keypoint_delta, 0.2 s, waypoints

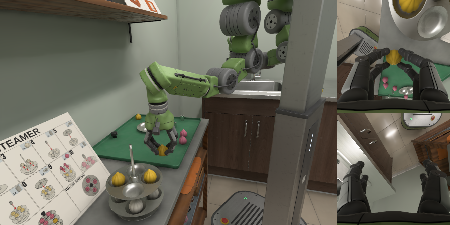R 437 278 1452, 0 100 0, -73 0 -69, 126, tips 18 -74 147, 18 74 147, -18 74 147, -18 -74 147. L -40 352 626, 2 99 14, -99 0 11, 17, tips 19 17 146, 18 -16 145, -18 -17 146, -18 17 146. Base. Camera 490, -2 33 94, 100 5 0

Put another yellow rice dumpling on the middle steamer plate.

R500500500500500500500500500 L504490442502501491493501496t500498500i500502499m500503499r500497499 B500500500
